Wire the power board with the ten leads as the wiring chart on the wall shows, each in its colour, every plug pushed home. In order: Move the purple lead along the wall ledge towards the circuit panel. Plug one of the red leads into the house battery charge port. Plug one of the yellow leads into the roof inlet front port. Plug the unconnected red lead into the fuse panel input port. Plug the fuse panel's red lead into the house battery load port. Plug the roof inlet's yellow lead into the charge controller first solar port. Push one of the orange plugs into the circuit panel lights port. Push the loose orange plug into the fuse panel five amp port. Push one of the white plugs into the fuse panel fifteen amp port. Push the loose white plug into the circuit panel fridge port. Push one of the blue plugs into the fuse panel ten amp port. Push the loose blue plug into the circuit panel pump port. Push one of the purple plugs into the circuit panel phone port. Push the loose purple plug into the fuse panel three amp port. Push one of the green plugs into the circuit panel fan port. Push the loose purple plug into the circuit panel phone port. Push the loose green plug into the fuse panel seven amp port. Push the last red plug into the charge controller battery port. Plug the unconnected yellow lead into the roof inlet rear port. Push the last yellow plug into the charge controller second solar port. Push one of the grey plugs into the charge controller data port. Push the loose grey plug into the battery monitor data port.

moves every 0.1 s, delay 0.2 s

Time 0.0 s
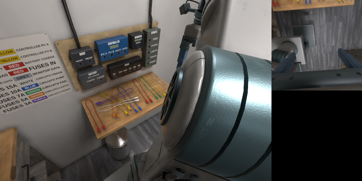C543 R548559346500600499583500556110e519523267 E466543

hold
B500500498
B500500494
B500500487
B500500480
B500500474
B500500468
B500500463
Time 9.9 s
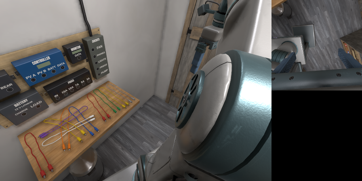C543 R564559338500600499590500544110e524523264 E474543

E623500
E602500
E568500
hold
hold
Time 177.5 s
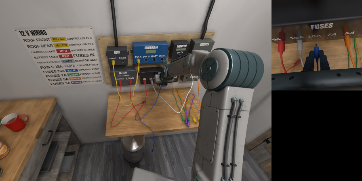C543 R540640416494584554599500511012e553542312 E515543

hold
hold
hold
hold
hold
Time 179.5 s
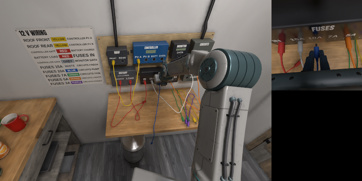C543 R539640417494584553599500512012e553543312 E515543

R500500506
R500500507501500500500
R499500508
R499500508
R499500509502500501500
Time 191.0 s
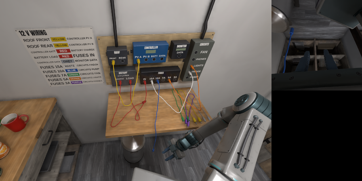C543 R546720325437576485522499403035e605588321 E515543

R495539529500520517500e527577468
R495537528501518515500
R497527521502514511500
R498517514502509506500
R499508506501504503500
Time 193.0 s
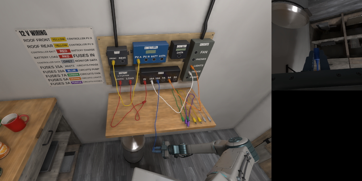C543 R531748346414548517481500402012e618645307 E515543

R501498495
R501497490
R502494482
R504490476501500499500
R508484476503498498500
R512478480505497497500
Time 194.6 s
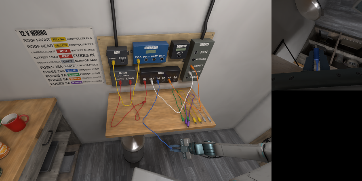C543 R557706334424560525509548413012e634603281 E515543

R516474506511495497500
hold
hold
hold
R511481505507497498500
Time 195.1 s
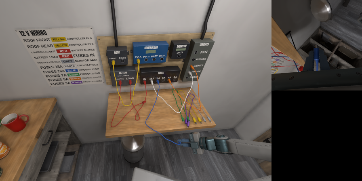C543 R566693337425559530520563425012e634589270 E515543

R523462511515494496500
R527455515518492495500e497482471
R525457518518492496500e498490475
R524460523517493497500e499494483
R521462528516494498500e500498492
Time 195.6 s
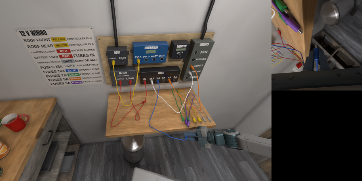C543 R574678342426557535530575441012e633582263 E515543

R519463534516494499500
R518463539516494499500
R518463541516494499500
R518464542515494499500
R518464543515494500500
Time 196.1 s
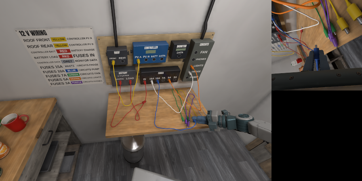C543 R585657359423549541539587470012e632582260 E515543

R517465543515494500500
R515468542514495500500
R512473541512496501500
R506482540508497501500
R501491540504498500500
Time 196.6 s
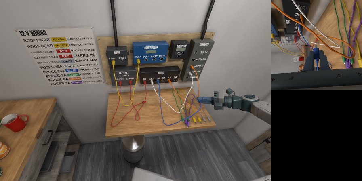C543 R594639382418538544541591498012e633588272 E515543

R497496540
R496499540
R496501539
R495502538
R495505535
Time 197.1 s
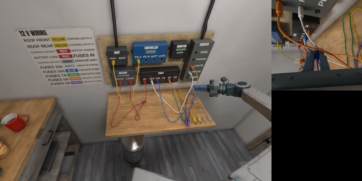C543 R594635403417535543541591504012e629594291 E515543

R496507532
R497506527
R497504522
R498502514
R499501508
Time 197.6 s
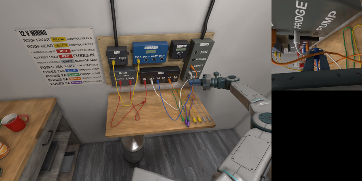C543 R592638420417535543541591504012e620602309 E515543

hold
hold
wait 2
R502504500
R504508500
R506514500
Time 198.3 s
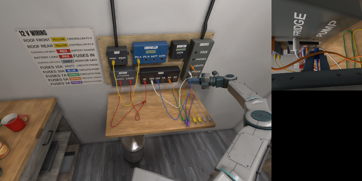C543 R592638423417535544541591504012e617604314 E515543

R506517499
R506515499
R504509499
R500500501
R496490502e500496498
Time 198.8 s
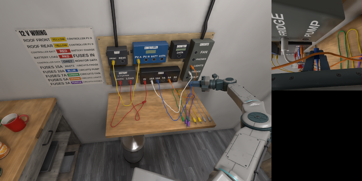C543 R595645422417535544541591504012e617608315 E515543

R493484502e501494497
R493484501e501492496
R495487500e500491498
R497491499
hold
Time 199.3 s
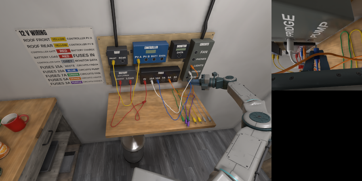C543 R593641423417535544541591504012e617606314 E515543

hold
hold
R499500500
hold
hold
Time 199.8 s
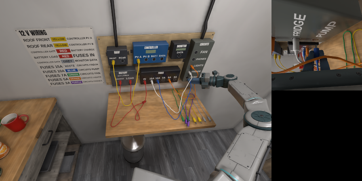C543 R592638423417535544541591504012e617604314 E515543

hold
R501499503
R501499506
R500500507
R499500506
R499500506
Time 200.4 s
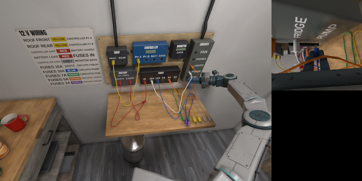C543 R592638424417535544541591504012e616605315 E515543

R500500506
R499500507
R499500509501501500500
R499500509501502500500
R500500509
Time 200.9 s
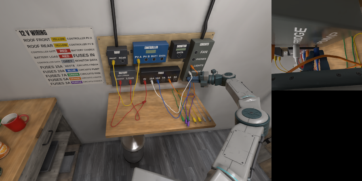C543 R592638427417535543541591504012e613607320 E515543

R500500510501503500500
R500500510
hold
hold
R501500502500501500500
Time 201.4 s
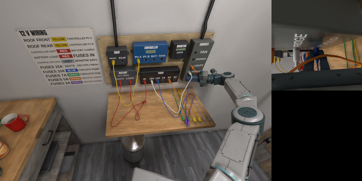C543 R592638430417535544541591505012e611608322 E515543

R501500498500500500500
R501500497
hold
hold
R500500499500499500512
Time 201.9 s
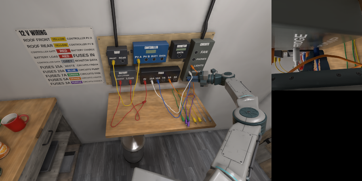C543 R592638428417535544541591505012e612607320 E515543

R500500500
R503499498
R505498495
R509496488
R513494481500500500504
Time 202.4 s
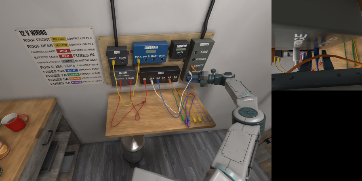C543 R592638428417535544541591505024e611608320 E515543

R516494471
R514495464500498499500
R509499462500494497500
R503503464500488495500
R497508466501480492500
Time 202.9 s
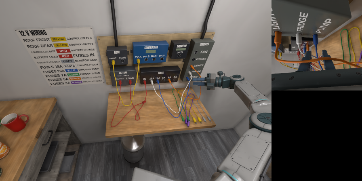C543 R599636416417535543541591505028e621602309 E515543

R494511468503474489500
R493513470504470487500
R492514472505468487500
R492513475506469488500
R492512478507470489500e487501515
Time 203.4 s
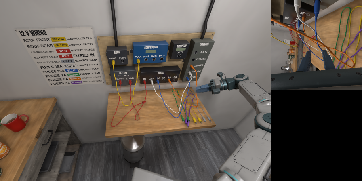C543 R598640398413548513550583526028e620599309 E515543

R493512478509470490500e491498510
R493514477510469491500
R493513477511469492500
R493512477512469493500
R494512478513470495500
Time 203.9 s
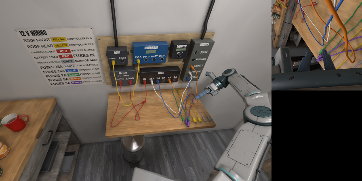C543 R595647385428565476539567564028e614598315 E515543

R494512479513471497500
R494512479513471498500
R494512480513470499500e506492488
R494512482513470501500e507496489
R494512485513470502500e507498490
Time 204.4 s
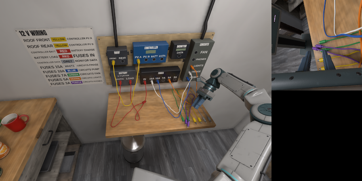C543 R591654374452578459500546589028e615591311 E515543

R494512488513471504500
R494512489512471505500
R494512490511471507500
R494511490511471508500
R494511490510473508500
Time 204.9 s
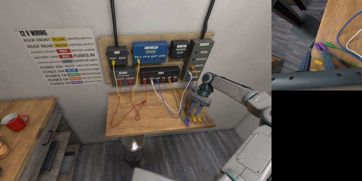C543 R588660366471586458448523582028e619590306 E515543

R495510491508476508500e507511495
R496508494505482506500e506511496
R498505496503488504500
R499502498501494502500
R499501499500498501500
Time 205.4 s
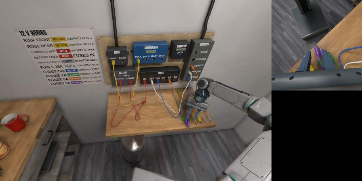C543 R585666361478589460415502552028e623594303 E515543

R500500500
hold
hold
hold
R502503502504497501485
R503508504508494502500
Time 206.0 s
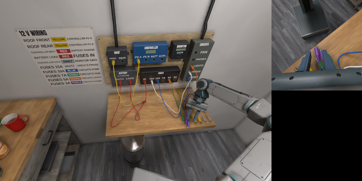C543 R585667361479589460412500547028e623595303 E515543

R505513506511491503500
R505516508511490504500
R504515507508494503500
R501513504
R500509503501499500500
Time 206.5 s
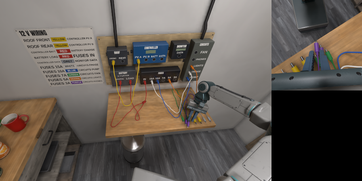C543 R587672363479593470407490535013e626598299 E515543

R500507502500499500539
R500503501500500500500
R500501500
hold
hold
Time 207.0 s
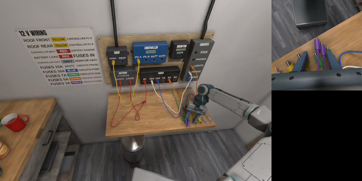C543 R587676365478594472406488533052e626601300 E515543

R500499500
R500498499
R500492497e502498495
R499486494500500500476e503495492
R497481488
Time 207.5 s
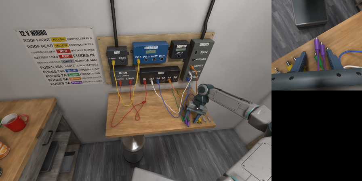C543 R587676364478594472406488533052e626601300 E515543

R495480482
R495484483
R496490487
R498495494
R499498498
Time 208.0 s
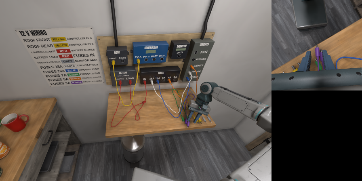C543 R586667358479594473406488533028e628595294 E515543

hold
hold
R498503496500500500487
R496507491
R494513486
R492518485501501500500
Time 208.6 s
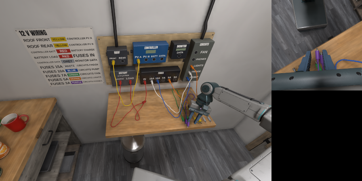C543 R585666356479594472406488533028e628594292 E515543

R494519490e504510496
R497518497e502512502
R498516502e500511506
R499513503
R500508502
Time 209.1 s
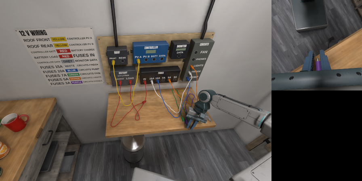C543 R582675350478594473407488533015e630597289 E515543

R500504501500500500537
hold
hold
hold
hold
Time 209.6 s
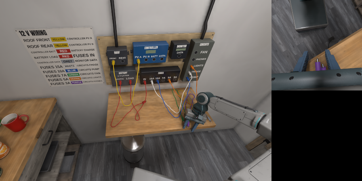C543 R581679351478594473407488534052e630600291 E515543

R500498500
R500496500500500500476
R501490499
R503483500
R506477507
R507475513
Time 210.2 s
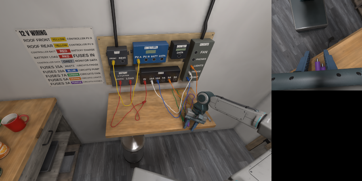C543 R582677351478594473407488534028e630599290 E515543

R507480513e496494505
R505486509e498498503
hold
R500498501
hold
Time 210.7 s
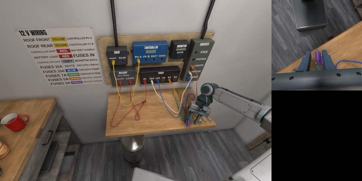C543 R585666356478594473407488534028e629594291 E515543

R500500500
R501500500500500501497
R502503500502498505500
R503505500504497510500
R505509501506496516500
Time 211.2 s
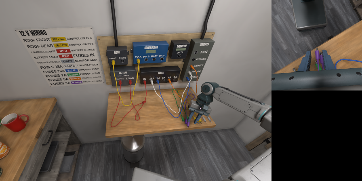C543 R585666356478594473407488534026e629594292 E515543

R505512502507495520500
R501516503505496516500
R497518505503498509500
R495516506
R496511504e499510505
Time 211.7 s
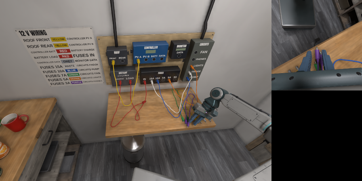C543 R586671357455587479412460524025e633608285 E515543

R497506502
R498503501500500500475
hold
hold
hold
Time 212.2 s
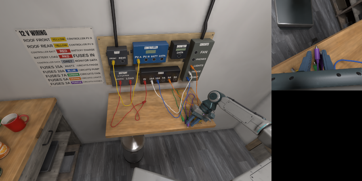C543 R585677359453586479413457523023e633613287 E515543

hold
R500495501500501500500
R500489502500503500500
R501480506499510499500
R502472512497518498500
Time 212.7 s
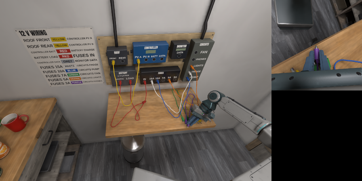C543 R585676359453586480413457524012e633613287 E515543

R502467518495527497500e499477495
R503466522494533497500
R504465523494536498500
R504465524494537499500
R504465524494537500500
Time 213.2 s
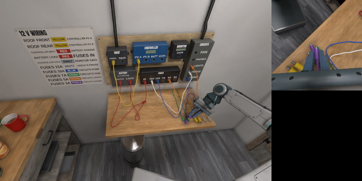C543 R586662366451587493427464558012e633602285 E515543

R504465525493537500500
R505464525493537501500e488468500
R504464524494537502500
R505465524494537503500
R505464524494537504500
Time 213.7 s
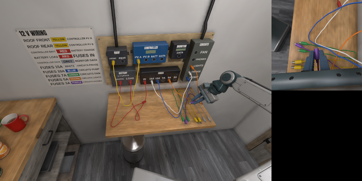C543 R588643379455588516482474595012e628583284 E515543

R505463526495538505500
R506462527496539506500
R506463527496539506500e475469506
R506464527497538506500
R506465527498537507500
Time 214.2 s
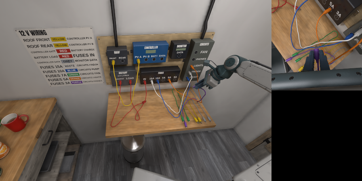C543 R591623393466587535550485585012e617564285 E515543

R506465526499537507500
R506468526500535506500
R505473526501531505500
R502483527501522504500
R500494528501513502500
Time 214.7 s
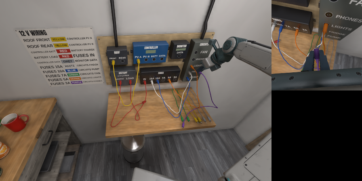C543 R594604407485586549594496534012e601550291 E515543

R499501526500506501500
R499503521
R499503513
R500501507e501506506
Re502503502
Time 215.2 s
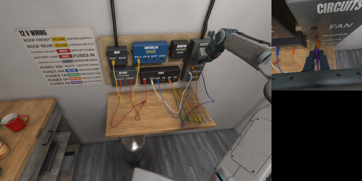C543 R594601421494585552599500511012e594552302 E515543

hold
hold
R499500500
hold
hold
R500499501500501500500
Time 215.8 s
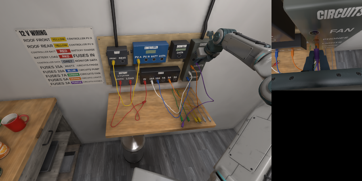C543 R594601423494585553599500512012e594554304 E515543

R500498502501502500500
R500497503
R500498504
R500499506
R499500507
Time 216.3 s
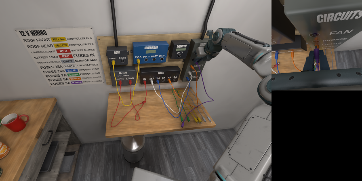C543 R594600424495584553600500510012e593553305 E515543

R499500506
R499500506
R499500507
R499500508501500500500
R499500509
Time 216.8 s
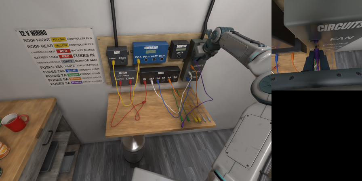C543 R594600427495585553600500510012e592556308 E515543

R499500509503501500500
R499500510
R500501509503500500500
hold
hold
